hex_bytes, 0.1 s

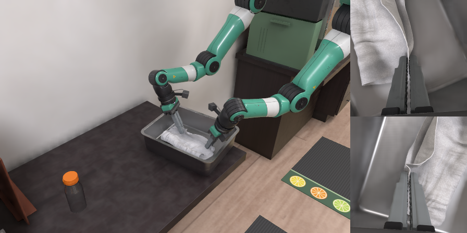R 31 749 999, 38 91 -15, -38 0 -92, 3. L 135 749 901, -25 90 34, 81 0 59, 3. Base. Camera 1524, 0 56 83, 100 0 0

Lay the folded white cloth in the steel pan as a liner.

8057EA80E7FD7DE818D6E8008178137F47F5810D59800800800
